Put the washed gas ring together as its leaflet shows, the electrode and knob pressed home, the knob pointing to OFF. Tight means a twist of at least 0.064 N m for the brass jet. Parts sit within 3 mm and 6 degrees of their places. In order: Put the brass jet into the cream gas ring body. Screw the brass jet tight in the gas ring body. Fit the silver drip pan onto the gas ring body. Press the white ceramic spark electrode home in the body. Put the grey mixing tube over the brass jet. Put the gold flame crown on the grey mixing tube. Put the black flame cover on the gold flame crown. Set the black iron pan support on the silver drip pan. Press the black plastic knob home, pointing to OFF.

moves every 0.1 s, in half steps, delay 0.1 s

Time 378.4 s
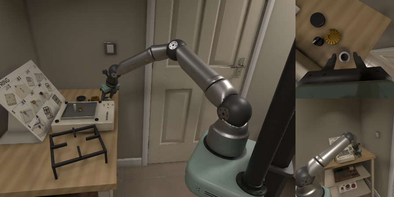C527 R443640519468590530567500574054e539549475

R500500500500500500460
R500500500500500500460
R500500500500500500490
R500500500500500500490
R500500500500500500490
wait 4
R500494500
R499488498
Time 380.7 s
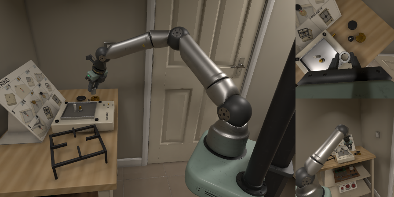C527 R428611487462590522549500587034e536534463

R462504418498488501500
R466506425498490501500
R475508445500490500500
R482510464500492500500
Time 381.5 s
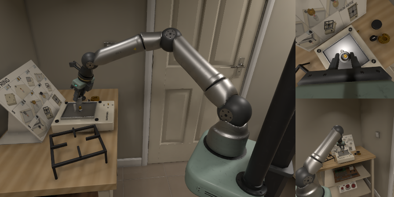C527 R419614466460590516538500593034e529535458

hold
hold
hold
R500504500
R500510500501500502500
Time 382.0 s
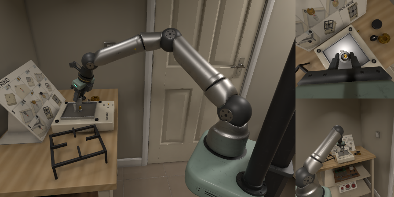C527 R419614466459590516538500593034e529535458

R500516500
R502520499
R500524500
R500524500
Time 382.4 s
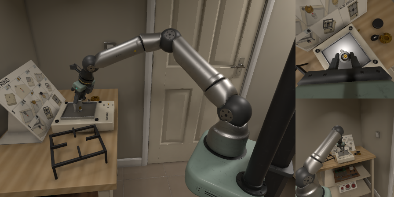C527 R419618465459590517538500593034e528537458

R500524500
R500522500
R500518500
R500516500
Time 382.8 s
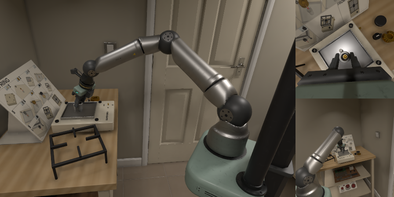C527 R419623466459590517538500593034e527538459

R500512500
R500506500
hold
R500502500
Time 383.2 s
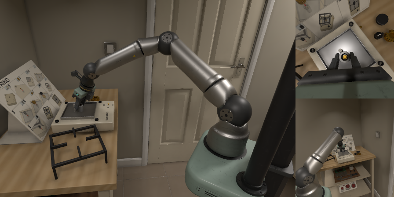C527 R419625466459590517538500593034e527539459

hold
hold
R500504500500500500512
hold
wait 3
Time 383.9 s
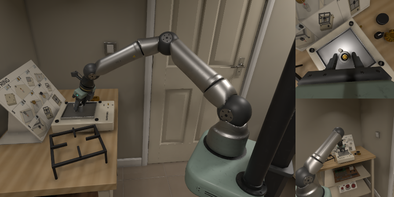C527 R419625466459590517538500593046e527539459

hold
R502494499
R503486498
R503474498500498500500
R504462502501496502500
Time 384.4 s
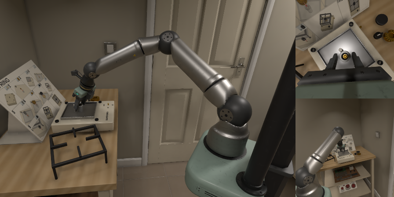C527 R419622465458589516537500593046e528537459

R506454518502490503500
R507452533501486506530
R509462555502480508500
R507474572503476510500
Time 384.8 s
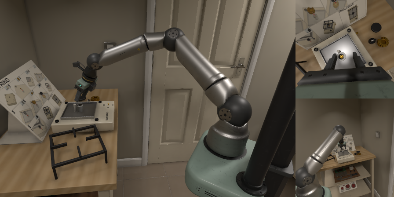C527 R420612472453587513527500596076e535536464

R509488587502476511500
R510496593502476511500
R513508594502476511500
R511520591502476511500
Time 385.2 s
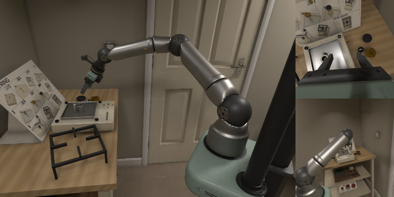C527 R422611492445583504508500600076e543547476

R511534586500476512500
R509544580500476512500
R509554576500476512500
R508562569500476512500
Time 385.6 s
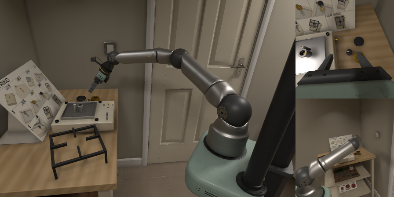C527 R424621511438578493490501599076e546567485

R506562563502478511500
R504556551501482509500
R502546536500486507500
R500536523500490504500
